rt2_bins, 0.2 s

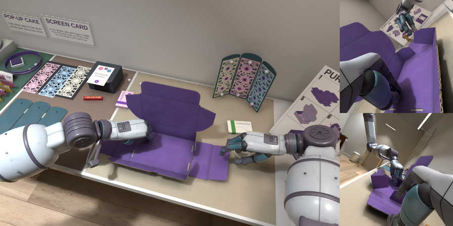R 658 -440 63, -4 51 -86, 1 86 51, 27, tips 21 25 153, 22 91 154, 8 54 93. L 671 -137 22, 39 -23 -89, -44 81 -40, 0, tips 15 -52 150, 26 -69 156, 9 -56 78. Base. Camera 236 -320 745, 62 14 -77, 26 -97 3

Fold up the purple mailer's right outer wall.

0 127 137 123 125 140 128 182 128 128 128 128 129 128 128 128 128 128 128 128 128 128 128 255 128 128 128 128 128 128 128 128 128 128 128 128
